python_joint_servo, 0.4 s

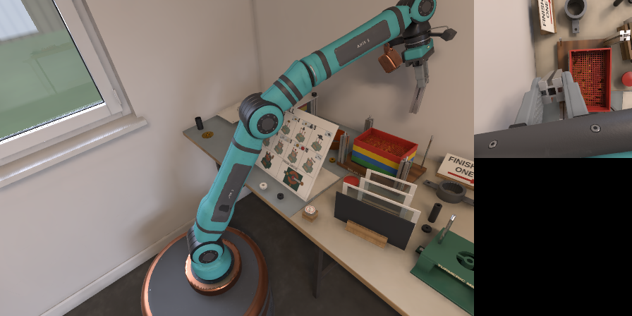R joints 14 26 47 -17 97 -122, 872 -272 342, 8 -32 -94, -97 -25 0, 24. Base. Camera -32 -697 754, 33 73 -60, 85 -51 -15
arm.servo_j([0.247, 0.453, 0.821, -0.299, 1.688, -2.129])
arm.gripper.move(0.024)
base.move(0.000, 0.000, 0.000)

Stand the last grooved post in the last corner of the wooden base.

arm.servo_j([0.333, 0.498, 0.821, -0.314, 1.667, -2.040])
arm.gripper.move(0.018)
